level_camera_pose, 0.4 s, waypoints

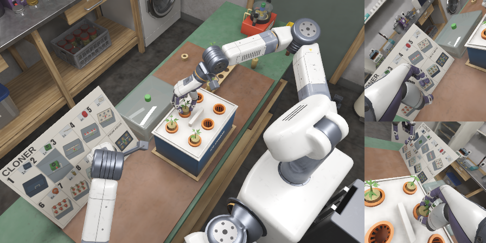R 6 829 635, 2 99 -17, -100 0 -9, 21, tips 15 27 124, 24 62 126, 6 64 125, -10 42 59, -21 40 54. L -223 803 388, 1 100 -2, 52 -3 -85, 28, tips 15 -25 125, 23 -69 125, 7 -68 125, -10 -40 66, -21 -39 59. Base. Camera 1022, 0 82 57, 100 1 0
R502707409502599483400500491021t500500500i500500500m500500500r500500500l500500500 L444701347501600498552497415028t500500500i500500500m500500500r500500500l500500500 B500500500

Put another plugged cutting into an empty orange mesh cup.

R501707409502599483400500491022t500499500i500501500m500502500l500499501 Lm500499500
